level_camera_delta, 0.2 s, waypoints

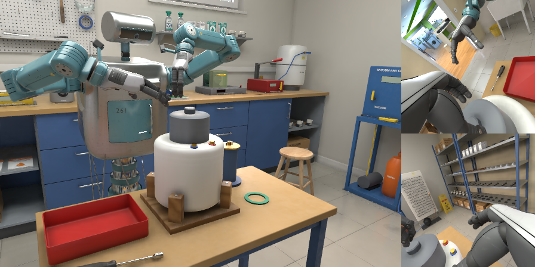R -142 112 803, 41 57 71, 87 0 -50, 96, tips 15 -12 123, 21 106 124, 4 106 125. L -73 114 982, 0 100 0, 0 0 100, 58, tips 15 -10 124, 21 -83 125, 4 -83 125. Base. Camera 1243, 1 26 97, 100 -3 0

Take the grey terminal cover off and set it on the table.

R498499500500500500500t500500500i500500500m500500500 L498500500500500500501t500500500i500500500m500500501 B524516507
